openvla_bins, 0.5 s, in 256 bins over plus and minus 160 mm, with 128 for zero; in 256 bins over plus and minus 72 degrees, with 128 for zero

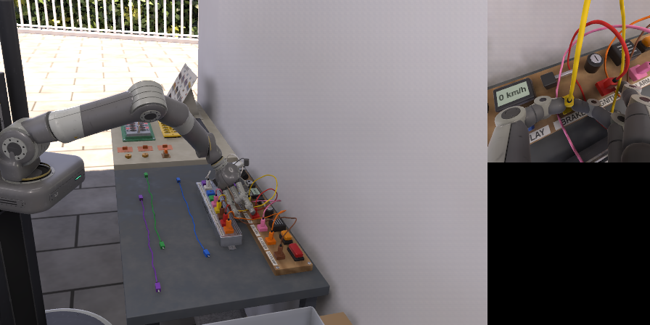R 19 152 1725, 59 78 22, -16 38 -91, 7, tips 0 -17 157, 30 95 176, 0 14 160, -30 95 176. Base. Camera 863, 6 -92 -39

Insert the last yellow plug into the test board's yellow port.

128 128 128 128 128 128 46 128 104 140 128 150 114 128 163 148 128 151 112 128 128 128
